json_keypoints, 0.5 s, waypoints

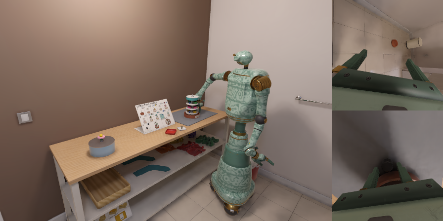R 211 -607 903, -1 0 -100, -45 89 0, 50. L -77 326 689, -75 26 -60, -18 80 57, 110. Base. Camera 1066 1472 1621, -19 -93 -30, -98 20 0
{"right": {"points": [212.0, -607.2, 1022.8, 226.9, -638.5, 902.7, 195.3, -576.0, 902.9]}, "left": {"points": [13.6, 294.0, 760.9, -88.4, 377.6, 725.9, -65.5, 273.4, 651.6]}, "base": [0.0, 0.0, 0.000]}

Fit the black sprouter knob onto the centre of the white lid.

{"right": {"points": [211.0, -606.9, 1008.4, 226.0, -638.4, 888.3, 194.5, -575.9, 888.4]}, "left": {"points": [13.4, 293.9, 760.9, -88.7, 377.5, 725.9, -65.7, 273.3, 651.6]}}
